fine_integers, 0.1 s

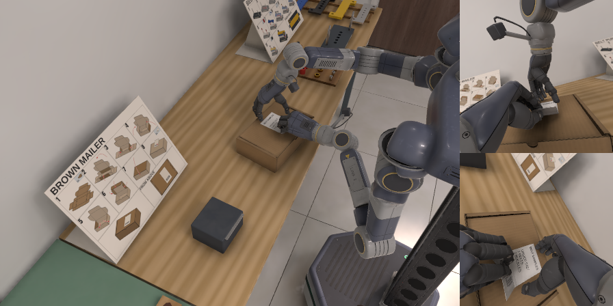R 549 -25 104, -20 -16 -97, 76 60 -26, 80, tips 15 -1 125, 21 94 125, 4 94 125, -12 95 121, -26 92 108. L 481 -9 107, 64 -29 -71, -77 -26 -59, 0, tips 15 -40 124, 21 -52 125, 4 -55 125, -12 -59 121, -27 -50 109. Base. Camera 45 921 1063, 40 -54 -74, -81 -58 -2
54871,-2496,10353,-13070,-27112,3520,7992,1488,-94,12473,2133,9442,12517,377,9353,12514,-1232,9452,12147,-2638,9195,10807,48058,-857,10747,-20689,17697,-10780,0,1543,-4026,12367,2063,-5155,12515,384,-5537,12497,-1243,-5895,12109,-2704,-5044,10927,0,0,0

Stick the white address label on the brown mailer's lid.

54719,-2526,9207,-13040,-27093,3562,8010,1474,-82,12475,2131,9495,12593,405,9426,12561,-1229,9470,12146,-2724,9551,10642,48027,-843,10794,-20690,17688,-10777,20,1543,-4353,12261,2050,-4900,12410,395,-5446,12393,-1241,-5900,12106,-2709,-5038,10927,-3,-6,1
